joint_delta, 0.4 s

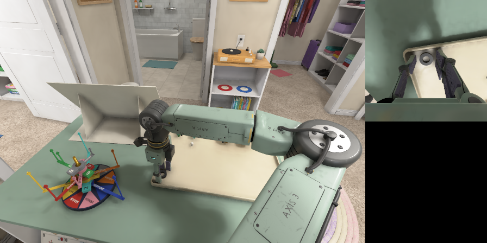R joints 58 103 -87 125 -77 85 0, 615 40 25, 0 0 -100, 92 -39 0, 46. Torso joints 540. Base. Camera 242 -6 533, 79 -6 -61, -7 -100 0

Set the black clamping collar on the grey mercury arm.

R500500500500500500500481 B500500500
